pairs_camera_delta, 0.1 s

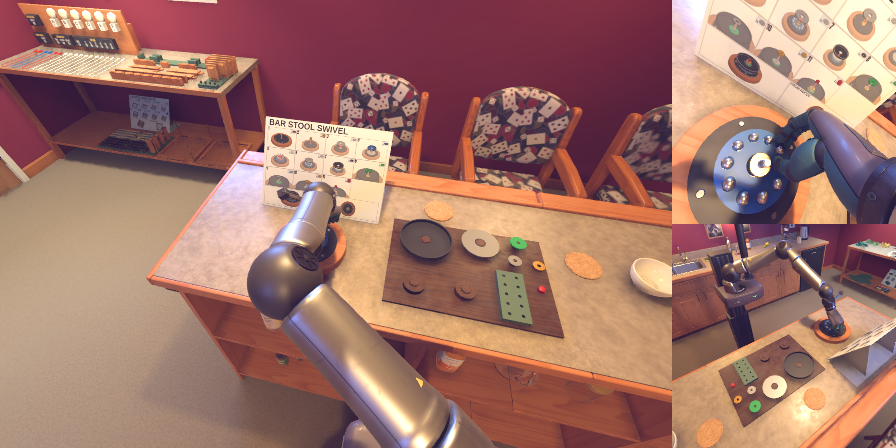R -51 14 959, -12 73 67, 25 -63 73, 19, tips 15 30 124, 24 65 125, 6 64 124, -10 42 57, -22 41 53. Base. Camera 773, 0 -68 -73

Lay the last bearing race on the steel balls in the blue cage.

position x=+0 y=-12 z=-12 grip=+2 thumb thumb_x=+0 thumb_y=-1 thumb_z=+1 index index_x=-1 index_y=+1 index_z=+0 middle middle_x=+0 middle_y=+1 middle_z=+1 ring ring_x=+0 ring_y=-2 ring_z=+5 little little_x=+1 little_y=-3 little_z=+5
